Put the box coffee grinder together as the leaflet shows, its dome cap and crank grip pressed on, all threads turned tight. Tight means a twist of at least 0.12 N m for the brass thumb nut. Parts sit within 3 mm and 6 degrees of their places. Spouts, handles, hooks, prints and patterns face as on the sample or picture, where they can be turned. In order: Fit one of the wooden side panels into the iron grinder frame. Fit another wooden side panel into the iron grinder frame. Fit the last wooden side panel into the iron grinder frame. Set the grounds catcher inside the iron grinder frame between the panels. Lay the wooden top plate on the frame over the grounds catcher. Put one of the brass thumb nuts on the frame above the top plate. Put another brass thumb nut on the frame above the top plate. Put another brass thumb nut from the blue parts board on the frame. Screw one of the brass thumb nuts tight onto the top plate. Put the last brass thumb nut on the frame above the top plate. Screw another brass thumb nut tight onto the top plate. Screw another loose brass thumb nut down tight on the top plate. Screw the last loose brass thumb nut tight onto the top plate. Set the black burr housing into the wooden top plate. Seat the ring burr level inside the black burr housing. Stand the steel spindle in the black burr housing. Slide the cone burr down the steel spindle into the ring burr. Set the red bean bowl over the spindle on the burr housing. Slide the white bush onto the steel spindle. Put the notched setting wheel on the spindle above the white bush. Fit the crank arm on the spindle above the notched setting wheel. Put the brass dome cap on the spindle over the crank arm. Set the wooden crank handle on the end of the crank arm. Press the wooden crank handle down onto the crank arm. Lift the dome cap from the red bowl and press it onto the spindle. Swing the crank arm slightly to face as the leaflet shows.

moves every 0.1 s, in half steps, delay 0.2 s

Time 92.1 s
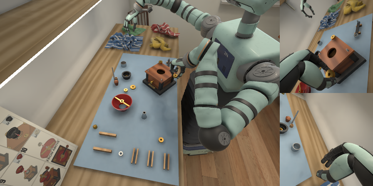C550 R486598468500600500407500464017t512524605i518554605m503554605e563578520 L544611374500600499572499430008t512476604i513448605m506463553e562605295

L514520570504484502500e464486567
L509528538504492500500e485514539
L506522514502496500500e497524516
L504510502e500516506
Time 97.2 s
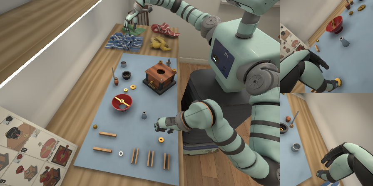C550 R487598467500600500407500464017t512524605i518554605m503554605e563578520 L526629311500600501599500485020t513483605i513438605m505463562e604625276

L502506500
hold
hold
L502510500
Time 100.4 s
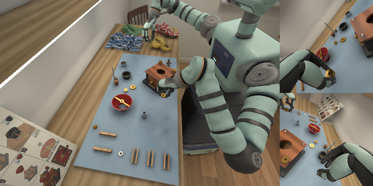C550 R517597430517598487423505436013t513527604i518552606m504553605e557577515 L528613348499600499594500467008t513475604i513447605m505462553e576606282

R560554430486484492500 L509498600502514502500e438498570
R552562436488486492500 L507516586502512502500e454518564
R536562455490490496500 L506526556502508500500e475530543
R521558475494494498500 L505528526502504500500e495534522
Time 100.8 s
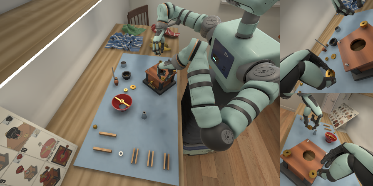C550 R531607414525595480433502426013t513527604i518552606m504553605e551585509 L529611371499600499590501457008t513475604i513447605m505462553e561601296

R512540490 L504516508
R506524498
R504518500 L504498500
R502518500
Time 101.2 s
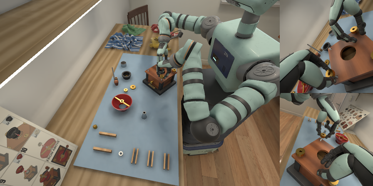C550 R536619407528593477437500423013t513527604i518552606m504553605e549595507 L529616378499600500589501454008t513475604i513447605m505462553e558606302

Rm500500502
Rt499500500m499500502
hold
Rm499500503
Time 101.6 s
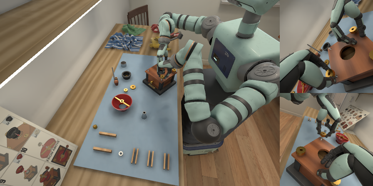C550 R536620407527593477437499423013t513526604i518552606m504551602e549596507 L530616378499600500589501454008t513475604i513447605m505462553e558606302

hold
R504516504m499501504
Rt499501500
R504518504m499502505
hold
Rm499504506
Rt499502500m499505506 Lt502489497
Rm499506506
Rt500501500m499507507 L500500504
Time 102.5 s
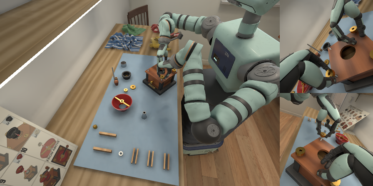C550 R536620406527593476437499423012t513526605i518552606m504549603e549596507 L530616378499600500589501454008t513475604i513447605m505462553e558607302

Rt501499500m499508507 L500504504
Rm499509507 L500506502
L500506502
R506520504m498510506 L500506502
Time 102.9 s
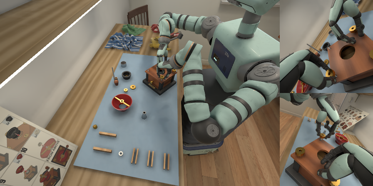C550 R535620407526593476437498423011t513527605i518552606m504549604e549596507 L530617378499600500589501454008t513475604i513447605m505462553e558607302

R506518504m498511506 L500506502
hold
Rm498512506
hold
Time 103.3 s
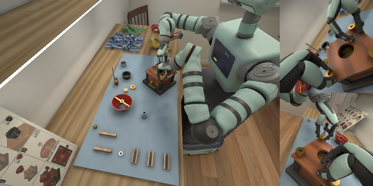C550 R536620407527593476437498423012t513526605i518552606m503550605e549596507 L530619378499600500589501454008t513475604i513447605m505462553e559609302

hold
Rm499513506 L500498502500516500500
Rm499513505 L500498502500534500500
Rm499513505 L500498502500552500500e514548508
Rm499514505 L500498502500562500500
L500498500500552500500
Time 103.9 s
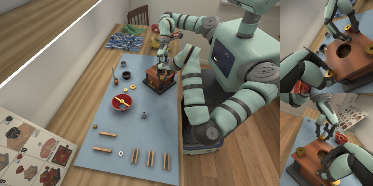C550 R536620407527593476437498423012t513526605i518552606m503551605e549596507 L530619378499600500582501443008t513475604i513447605m505462553e560612302

L500498500500534500500t502492498i501508498
Rm498514506 L502498502500518500500t500497499i500503499
Lt500501500i500499500
Rm498514506 Lt500501500i500499500
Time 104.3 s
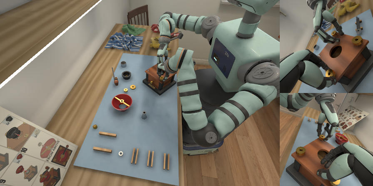C550 R536620407527593476437498423013t513526605i518552606m504551604e549596507 L530619378499600501556501417008t513475604i513447605m505462553e562619303

Lt500502500i500498500
Rm498515507 Lt500502500i500498500
Lt500505500i500495500m500500501
Lm500501505
Lm500502506
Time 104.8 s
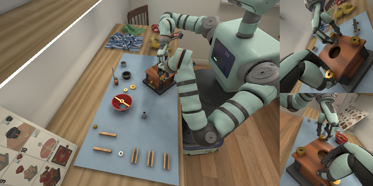C550 R536620407527593476437498423013t513526605i518552606m503552604e549596507 L530619379499600501553501415012t513478604i513444605m505462553e562619303

Rm498515506 Lm500501506
Rm498516506 L498498500m500500505
L496498504m500500502
L492500508498498498500m500500502e490502514
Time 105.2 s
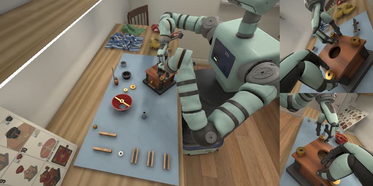C550 R536620407527593476437498423013t513526605i518552606m503552605e549596507 L530619379499600501553501415017t512482604i513440606m505464558e562619303

L486500506498492498500
Rm499516506 L480498503500488500500
L476498503500486500500
Rm499517506 L476498507500484500500t500496500
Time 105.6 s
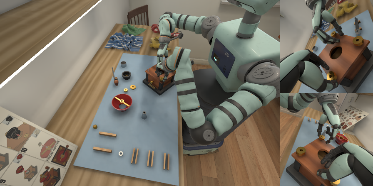C550 R536620407527593476437498423013t513526605i518552606m503552605e549596507 L529619380500600500555500416018t513483605i513440606m505464561e560619305

L480498515500484500500
L485498519500484500500t501493499
L493498524500484500500t503492499
L503500526502482502500t504493499
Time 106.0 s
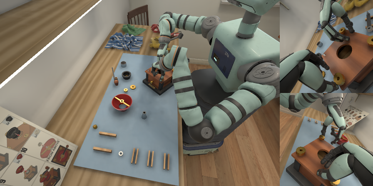C550 R536620407527593476437498423013t513526605i518552606m504551605e549596507 L523619381500600500565500424022t510486605i513440606m505464562e559617307

L515500520502482502500t504496500
Rm498518507 L524498509500484500500t503500500
Rm498518506 L522498495500484500500t500502501e500492492
L520498485500484500500t499503501e504494488
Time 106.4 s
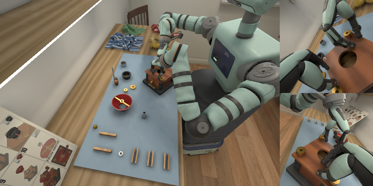C550 R536620407527593476437498423013t513526605i518552606m504552605e549596507 L524619386500600500574500433014t513479604i513440606m505464562e556615310

L513498482500484498500
L509498480500486498500t498505500
Rm497517506 L503500476500486500500
L497500476500484500500t497505500
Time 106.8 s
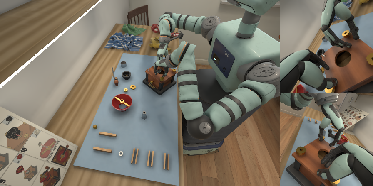C550 R536620407527593476437498423013t513526605i518552606m504553605e549596507 L528619384500600500581500441014t514478604i513440606m505464562e557613307

L489500478500484500500t496503500
L481500481500484500500t495501500
L478500487500484500500
L478498495500484500500t496497500
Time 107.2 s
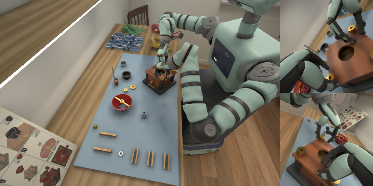C550 R536620407527593476437498423013t513526605i518552606m503553605e549596507 L528619379500600500588500453021t515485605i513440606m505464562e558610303

Rm498517506 L476498501500484500500t498495499
L476500509500486500500t500494499
Rm499517506 L483500517500486500500t502493499
L491498522500484500500
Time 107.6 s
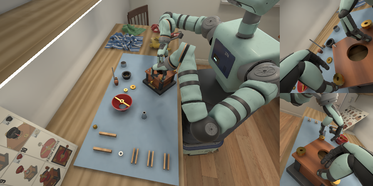C550 R536620407527593476437498423013t513526605i518552606m503552605e549596507 L523619378500600500593500464023t509487605i513440606m505464562e557608303

L505498524500484500500t505496500e483484525
L517498519500484500500e487482518
L522498507500484500500t504500501
L524500497500484500500t503502501
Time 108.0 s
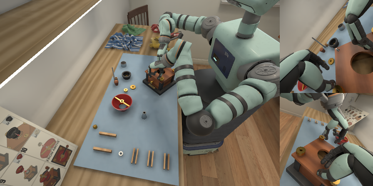C550 R536620407527593476437498423013t513526605i518552606m504552605e549596507 L521620382500600500597500475015t510479604i513440606m505464562e554605308

L522500489500484500500t502503501
L518498485500484500500t500505501
Rm498517506 L513498482500484500500t499506501
L507498478500484500500t497505501
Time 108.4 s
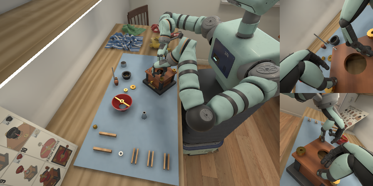C550 R536620407527593476437498423013t513526605i518552606m504552605e549596507 L525620383500600500599500486013t515477604i513440606m505464562e553598308

L499498476500484498500t496504500
L493498476500486498500t495502500
L485500480500492500500t495500499
L479500485500496500500t495497499e504516496
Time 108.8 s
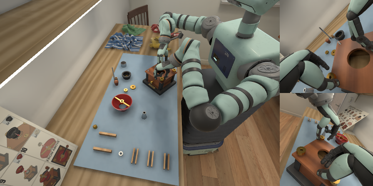C550 R536620407527593476437498423013t513526605i518552606m504553605e549596507 L528619379500600500600500498019t517483605i513440606m505464562e554593305

Rm498516506 L476500493e500520502
L474500501t499493499e496516508
L476498513t501493499e491510516
L483498523t503493500e487506524
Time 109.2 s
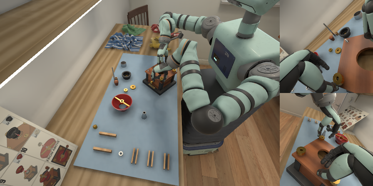C550 R536620407527593476437498423013t513526605i518552606m503553605e549596507 L525620375500600500600500504023t511488605i513440606m505464562e554595304

L497498528t504495500
L511500528t505498500
L521500519t505500501
L524500507t505503501
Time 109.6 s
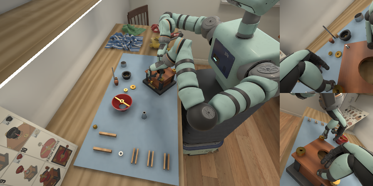C550 R536620407527593476437498423013t513526605i518552606m503552605e549596507 L520620379500600500600500504014t509479604i513440606m505464562e552595308

L524498497t503505501
L522500491t501507501
L518500485t498507501
L511498484t497507501
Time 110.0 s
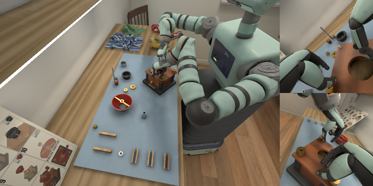C550 R536620407527593476437498423013t513526605i518552606m503552605e549596507 L525620381500600500600500504012t516476604i513440606m505464562e551592309

L506498488t495506501
Lt495503500
Lt498499500
hold
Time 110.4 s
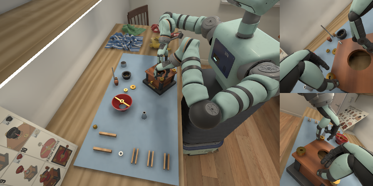C550 R536620407527593476437498423013t513526605i518552606m503552605e549596507 L528620379500600500600500504019t515484605i513440606m505464562e553591306

Lt500497500
hold
L498500498
L496500498t500497499
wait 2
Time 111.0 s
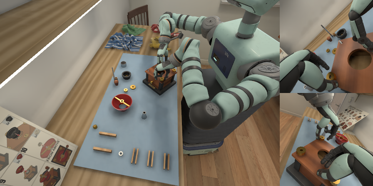C550 R536620407527593476437498423013t513526605i518552606m503552605e549596507 L528620379500600500600500504019t513484605i513440606m505464562e553591306

Lt500496499
Lt500495499
L496498494
L493500484
L487500480t499494500e510518488
L481498485t499493499e506520492
